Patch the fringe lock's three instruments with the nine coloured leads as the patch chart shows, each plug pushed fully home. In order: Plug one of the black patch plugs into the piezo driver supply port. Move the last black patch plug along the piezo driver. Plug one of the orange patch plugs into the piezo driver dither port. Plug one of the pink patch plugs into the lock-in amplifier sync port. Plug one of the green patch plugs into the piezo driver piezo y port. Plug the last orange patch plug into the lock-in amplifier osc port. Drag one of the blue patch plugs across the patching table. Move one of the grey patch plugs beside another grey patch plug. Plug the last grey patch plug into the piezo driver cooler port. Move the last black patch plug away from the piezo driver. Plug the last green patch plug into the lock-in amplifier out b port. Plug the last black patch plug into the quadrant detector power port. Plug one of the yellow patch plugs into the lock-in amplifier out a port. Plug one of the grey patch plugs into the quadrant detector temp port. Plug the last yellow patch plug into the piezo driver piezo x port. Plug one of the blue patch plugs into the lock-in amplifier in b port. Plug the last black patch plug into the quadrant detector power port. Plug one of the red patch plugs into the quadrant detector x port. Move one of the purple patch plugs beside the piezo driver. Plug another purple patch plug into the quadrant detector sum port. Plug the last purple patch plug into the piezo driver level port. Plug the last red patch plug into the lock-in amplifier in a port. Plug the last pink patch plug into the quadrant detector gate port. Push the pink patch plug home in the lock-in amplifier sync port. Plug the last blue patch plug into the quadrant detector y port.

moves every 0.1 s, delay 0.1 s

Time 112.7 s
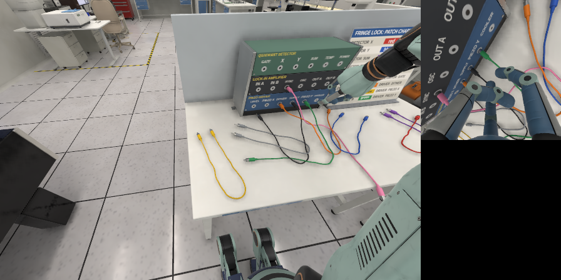C549 R608576368491587549516550415026t500529608i515509646m485508646e561515268 E491549

hold
hold
hold
B500499500
B500496500
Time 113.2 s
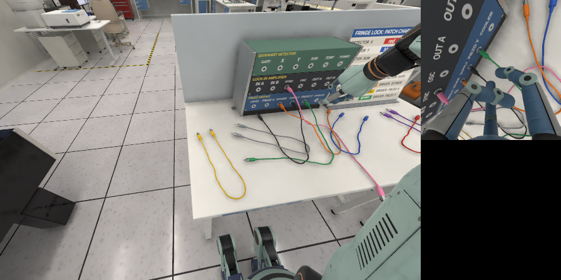C549 R608575368491587549516549415026t500529608i515509646m485508646e562515268 E491549

B500493500
B500490500
B500486500
B500482500
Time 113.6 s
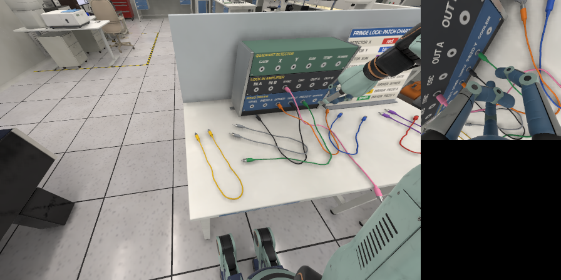C549 R608575368491587549516549415026t500529608i515509646m485508646e563515268 E491549

B500479500
B500477500
B500474500
B500471500
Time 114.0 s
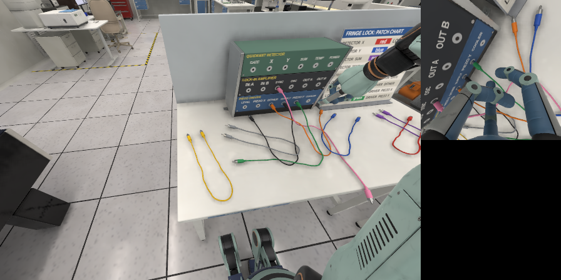C549 R608575368491587549516549415026t500529608i515509646m485508646e563515268 E491549

B500468500
B500467500
B500465500
B500464500
